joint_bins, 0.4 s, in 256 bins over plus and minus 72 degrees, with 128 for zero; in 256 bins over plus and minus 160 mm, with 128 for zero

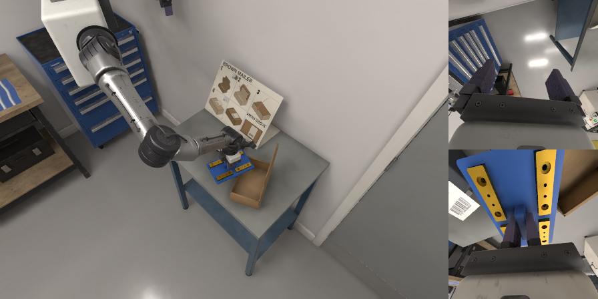R joints 31 72 -64 93 71 -60 18, 390 -505 983, 0 0 -100, 8 -100 0, 13. L joints 63 75 -59 124 88 -98 46, 400 379 1274, 0 0 -100, 0 -100 0, 94. Torso joints 584. Base. Camera 116 -1109 1949, 23 56 -79, 92 -39 -1

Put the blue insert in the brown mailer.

133 122 129 112 133 126 87 19 128 128 128 128 128 128 128 255 128 128 128 128
